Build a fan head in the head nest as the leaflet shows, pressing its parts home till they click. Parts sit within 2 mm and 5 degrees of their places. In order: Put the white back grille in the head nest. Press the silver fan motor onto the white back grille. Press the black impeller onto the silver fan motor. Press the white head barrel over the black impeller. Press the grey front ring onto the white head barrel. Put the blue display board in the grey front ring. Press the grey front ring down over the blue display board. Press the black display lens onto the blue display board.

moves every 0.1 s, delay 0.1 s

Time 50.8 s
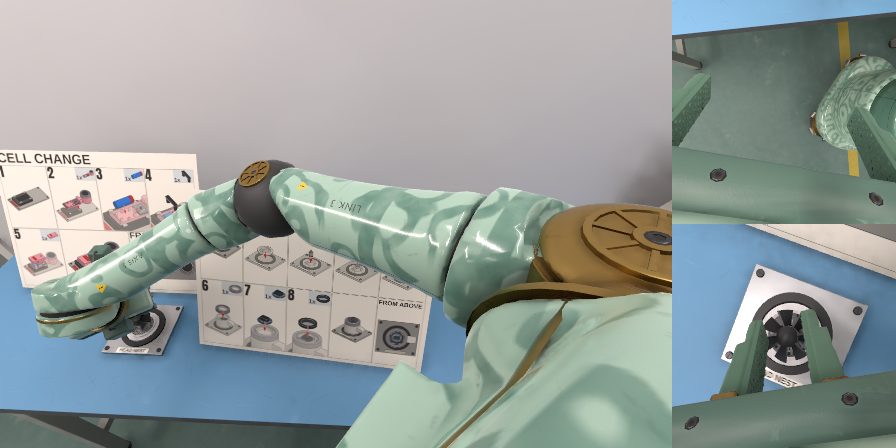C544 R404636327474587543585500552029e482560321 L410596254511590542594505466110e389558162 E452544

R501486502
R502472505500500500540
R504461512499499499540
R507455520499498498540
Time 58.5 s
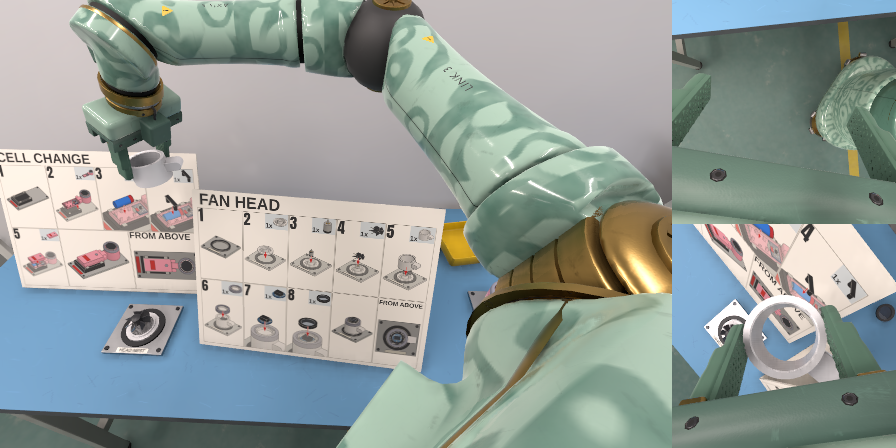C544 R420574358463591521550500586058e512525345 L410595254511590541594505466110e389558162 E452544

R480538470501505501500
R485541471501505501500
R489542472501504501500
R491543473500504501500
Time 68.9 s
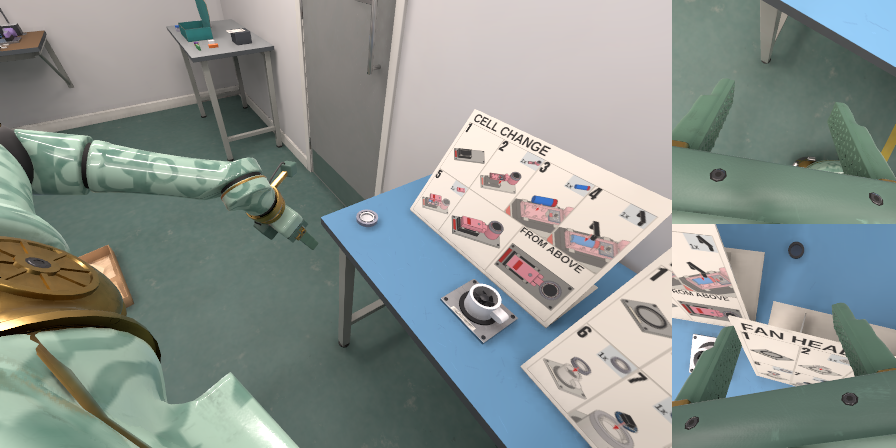C544 R631565308530588536577500437074e621519218 L480625368532588534572500431076e400549319 E540544

B507557431
B507555433
B506553436
B506550440
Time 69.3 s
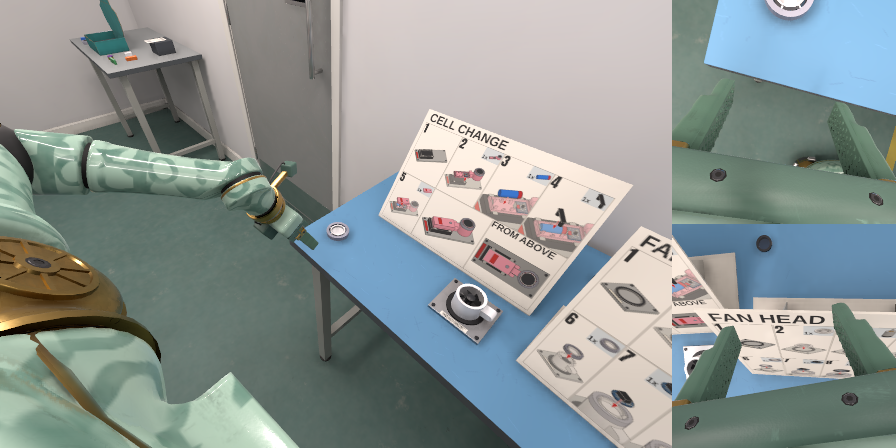C544 R631565308530588536577500437074e620519218 L480625368532588534572500431076e400549319 E540544

B506546444
B505543449
B504538455
B503533460
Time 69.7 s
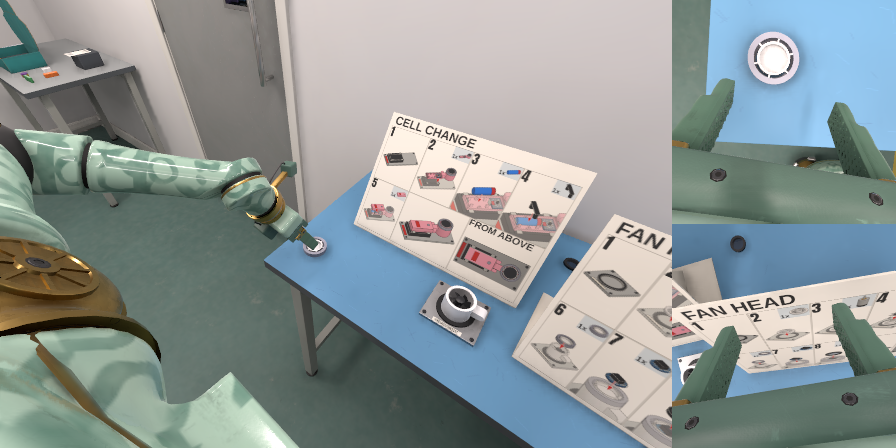C544 R631565308530588536577500437074e618519216 L480625368532588534572500431076e401549323 E540544

B502527467
B502522474
B502516480
B501510488
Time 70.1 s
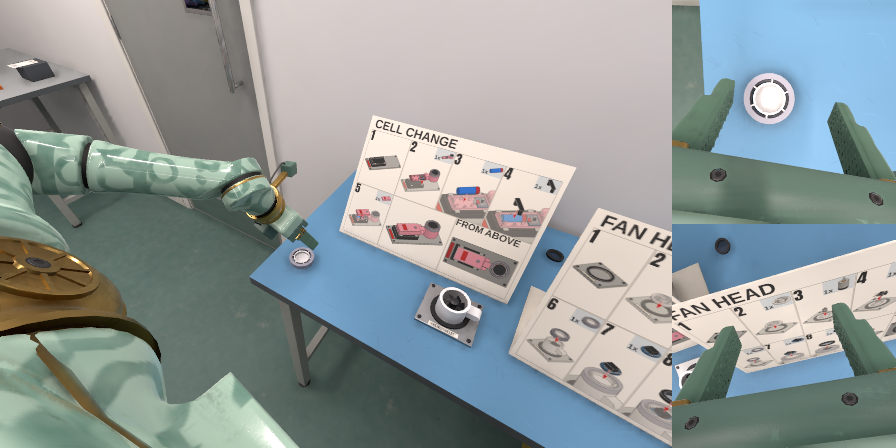C544 R631565308530588536577500437074e619519217 L480625368532588534572500431076e400549322 E540544

B500505495
hold
hold
hold
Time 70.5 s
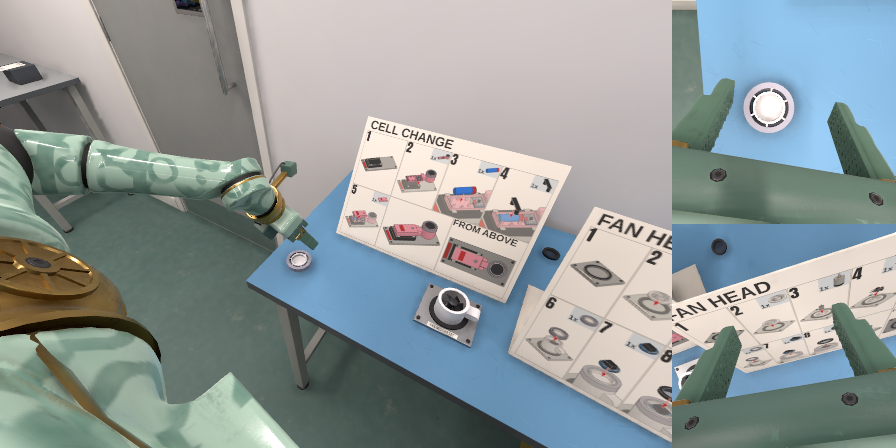C544 R631565308530588536577500437074e618519217 L480625368532588534572500431076e400549324 E540544

hold
L494511497500499500500
L490523494500498500500
L492535497500497500500
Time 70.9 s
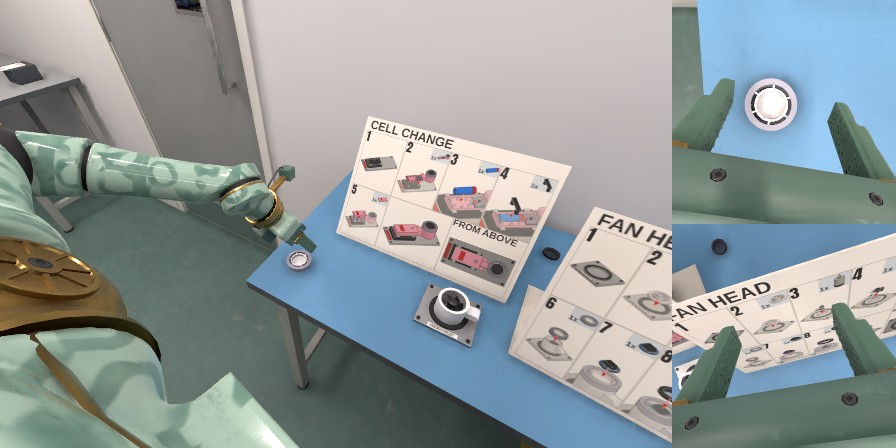C544 R631565308530588536577500437074e618519217 L478629367532589534573500432076e400549323 E540544

L496541502500497500500
L501533504
L503520504
L503509503
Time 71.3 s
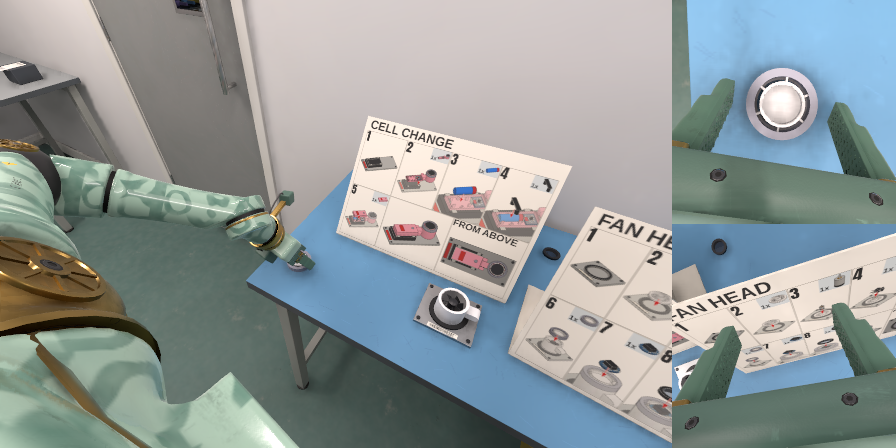C544 R631565308530588536577500437074e618519216 L478643368531589535575500434076e403556324 E540544

L502505502
L501502501
hold
hold
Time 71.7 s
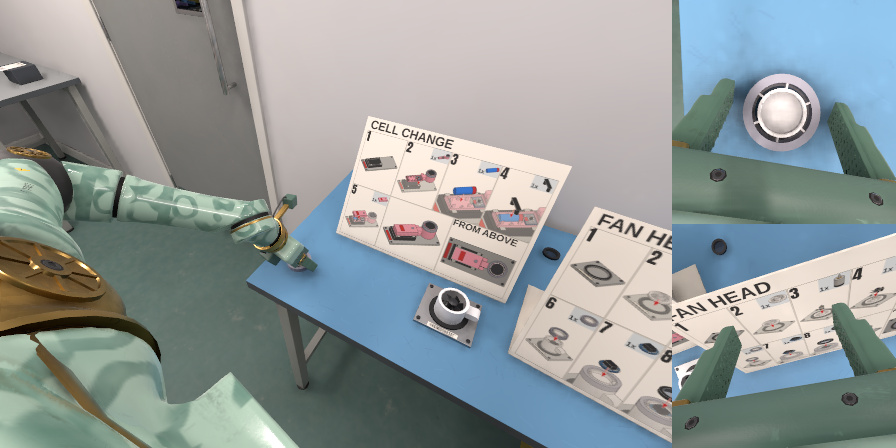C544 R631565308530588536577500437074e618519217 L478646369531588535575500434076e405559325 E540544

hold
hold
L500500500500500500469
hold
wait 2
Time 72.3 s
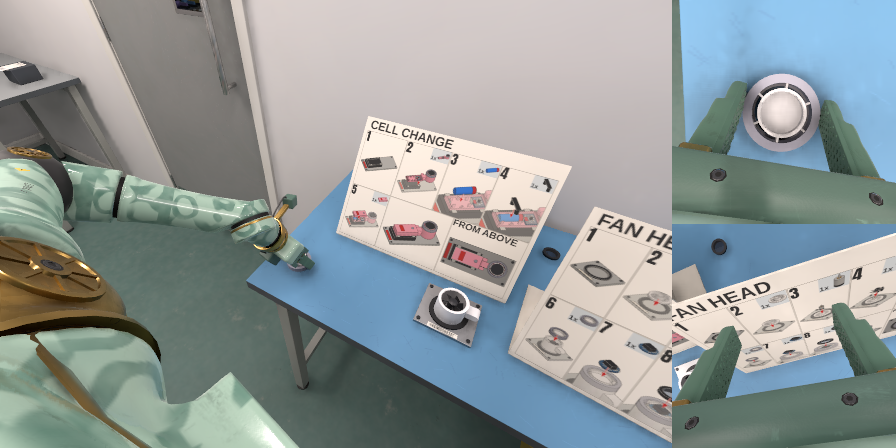C544 R631565308530588536577500437074e618519217 L478646369531588535575500434058e405559325 E540544

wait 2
L503490498500502500500
L510481495500504500500
L523481490501510500500
L534484485501516500500
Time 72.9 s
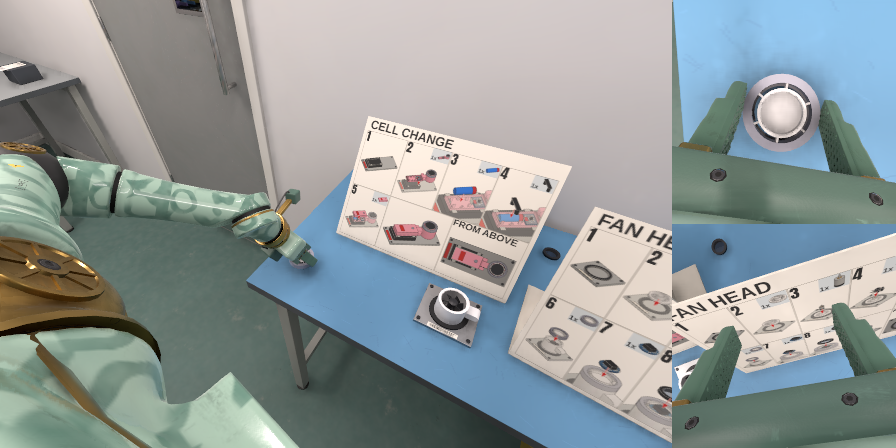C544 R631565308530588536577500437074e618519217 L481641367532588534572500430058e404558325 E540544

L540485483500519500500
L541486483500519500500
L540486483500519500500
L539486483500519500500
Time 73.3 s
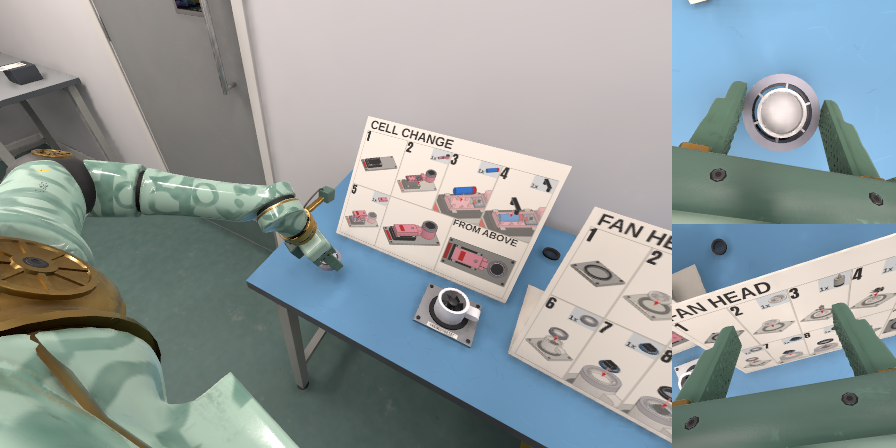C544 R631565308530588536577500437074e618519217 L501634360541588522546501411058e412563330 E540544

L540486482500519500500e524508512
L540487482500518499500e527507512
L540487483500518499500
L539488484500519500500
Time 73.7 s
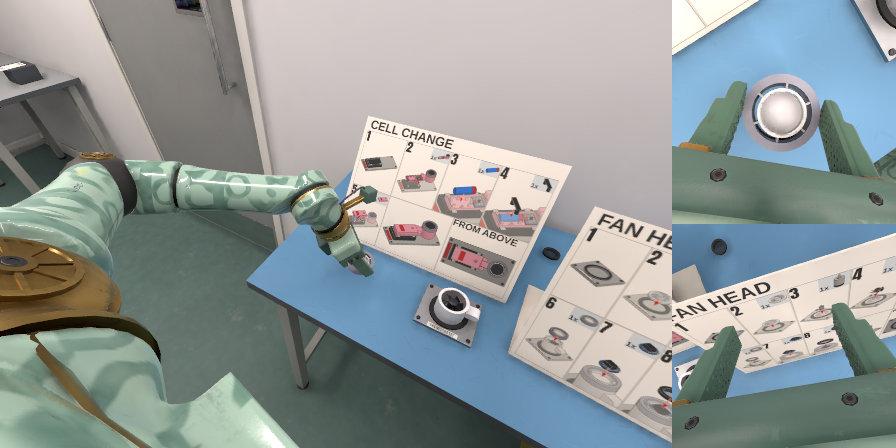C544 R631565308530588536577500437074e618519217 L516629353545588511524501403058e420566333 E540544

L539488483500519500500
L539490483500519500500
L538493483500519499500
L537497482500518499500
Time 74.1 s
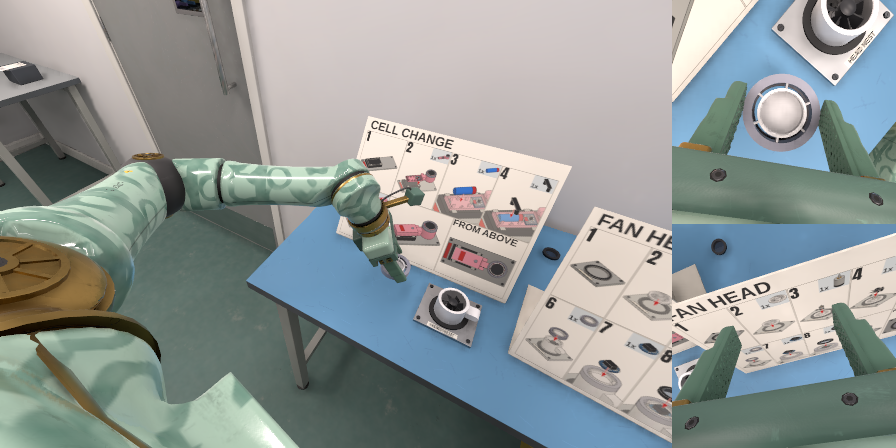C544 R631565308530588536577500437074e618519217 L536625346547588496491500400058e439569339 E540544

L536501482500518500500
L535503482501519500500
L533506483501518500500
L531507484500516500500
